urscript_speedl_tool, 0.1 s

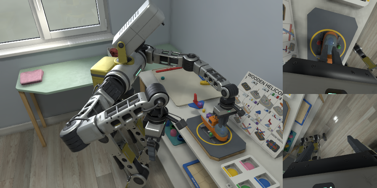R 31 577 525, 0 100 0, -34 0 -94, 110. L 388 783 836, 1 100 0, -95 1 -32, 14. Base. Camera 917, -2 57 82, 100 4 0

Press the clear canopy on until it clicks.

speedl(in_tool([0.000, 0.000, 0.000, 0.00, 0.00, 0.00]), a=5) # right
rq_move(0) # right
speedl(in_tool([0.006, 0.000, 0.027, 0.00, 0.00, 0.00]), a=5) # left
rq_move(221) # left
set_base([0.000, 0.000, 0.00])
